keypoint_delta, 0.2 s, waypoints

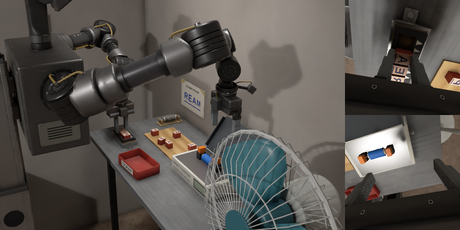R 170 572 1182, 0 100 0, 44 0 -90, 110. L -221 765 1577, 0 100 0, 88 0 48, 29. Camera 816, 0 40 91, 100 0 0

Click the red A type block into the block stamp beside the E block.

R500500500 L500506500475500486525500514
